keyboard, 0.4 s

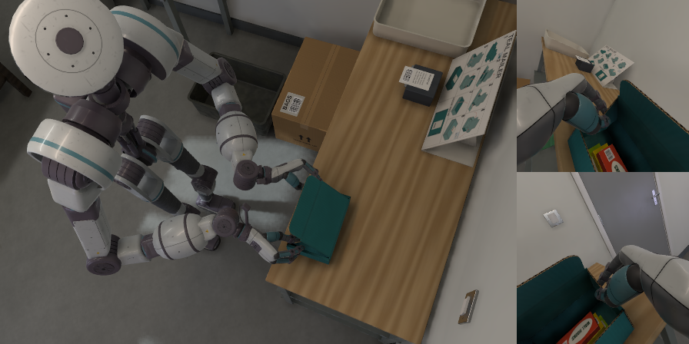R -54 1632 339, 86 48 16, 26 -15 -95, 2, tips 25 46 153, 31 72 156, 6 64 154. L 20 1630 544, 73 45 -51, -60 7 -80, 0, tips 24 -48 152, 30 -71 156, 6 -63 152. Base. Camera 2535, -11 93 35, 99 11 0

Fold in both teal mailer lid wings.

R> a2 f5 s1 k1 q2 x2 thumb 0 1 -1 middle 0 1 0 L> a2 f5 w2 k1 q7 thumb 1 -1 0 index 0 -1 2
